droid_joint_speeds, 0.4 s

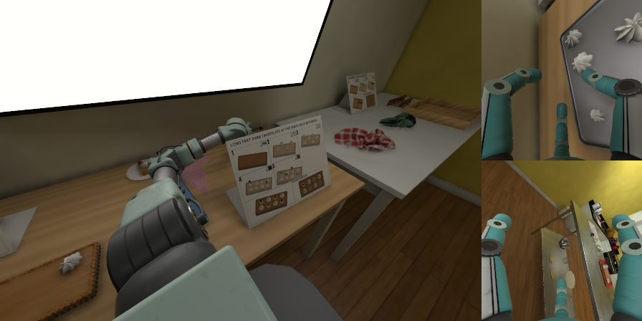R joints 141 -11 51 139 44 132 87, 258 -468 472, 84 -45 -29, -32 -86 40, 142, tips 0 -82 147, 71 41 147, -71 41 147. L joints 12 70 -1 96 52 -75 130, 526 679 91, 65 51 -56, 31 -86 -41, 64, tips 0 40 147, 35 -20 146, -35 -20 147. Torso joints 244. Base. Head 56 37. Camera 71 74 514, 44 66 -61, 83 -56 0

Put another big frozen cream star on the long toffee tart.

[0.00, 0.00, 0.00, 0.00, 0.00, 0.00, 0.00, 0.00, 0.000, 0.000, 0.000, 0.000, 0.000, 0.000, 0.000, 0.000, 0.000, 0.63, -0.33, -0.36, -0.53, -0.19, 0.13, -0.40, 0.55, 0.000, 0.000, 0.000, 0.000, 0.000, 0.000, 0.000, 0.000, 0.000, 0.000, 0.000, 0.000, 0.000, 0.00, 0.00]
